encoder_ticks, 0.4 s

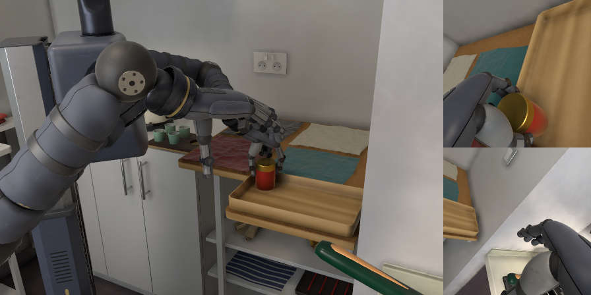R joints 122 139 -73 132 115 -80 -15, 238 -451 1173, 33 8 -94, 92 21 34, 96, tips 15 -12 123, 21 106 124, 4 106 125, -13 107 122, -28 104 102. L joints 73 18 -94 116 34 -92 95, 451 -21 917, 0 0 -100, -100 5 0, 48, tips 15 -13 125, 24 -77 126, 6 -76 125, -10 -41 58, -21 -40 53. Torso joints 722. Base. Camera 59 -1021 1421, 24 90 -37, 96 -27 -3
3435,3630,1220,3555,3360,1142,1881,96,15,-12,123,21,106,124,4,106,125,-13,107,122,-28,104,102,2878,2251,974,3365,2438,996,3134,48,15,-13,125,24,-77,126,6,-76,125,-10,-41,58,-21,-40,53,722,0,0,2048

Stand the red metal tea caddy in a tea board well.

3435,3630,1220,3555,3360,1141,1882,96,15,-12,123,21,106,124,4,106,125,-13,107,122,-28,104,102,2929,2261,1028,3397,2510,955,3115,33,16,-32,122,23,-67,124,6,-67,123,-10,-42,56,-21,-41,51,722,0,0,2048
